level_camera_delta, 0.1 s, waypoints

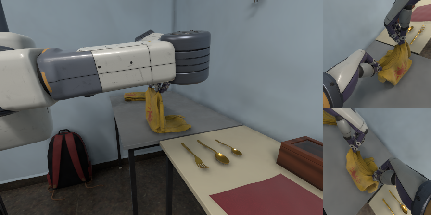R -17 151 749, -13 99 7, 68 4 73, 0, tips 15 43 125, 21 50 126, 6 52 128, -12 47 122, -27 49 109. L -63 157 879, 6 99 -16, -99 8 12, 0, tips 13 -48 124, 23 -49 125, 2 -48 126, -13 -47 122, -27 -49 109. Camera 1142, 0 31 95, 100 0 0

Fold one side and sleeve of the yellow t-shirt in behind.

R468503488500501500501t504533484i498483492m500486493r500500500l500501500 L468501488499500500500t506472486i496518492m503510495r500499500l499499500
